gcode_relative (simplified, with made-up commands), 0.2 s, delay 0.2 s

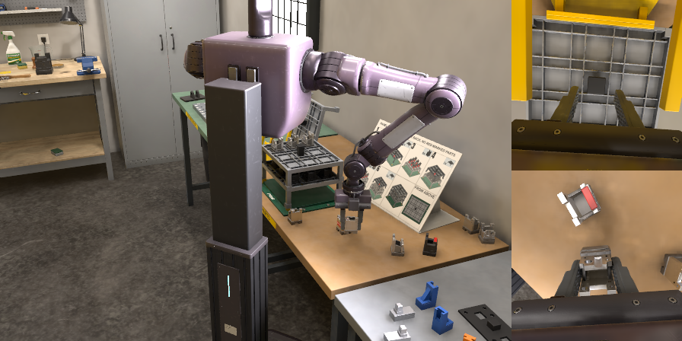R 132 -285 70, -1 0 -100, 41 -91 0, 41. L 724 218 186, 66 -57 -49, 65 76 0, 50. Base. Camera -1256 -723 906, 79 45 -41, 49 -87 -2

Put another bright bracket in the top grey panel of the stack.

T1 G91 G1 X31.4 Y1.9 Z17.8 A0.1 B0.0 C8.0 S23.2
T2 G91 G1 X0.6 Y0.1 Z-0.4
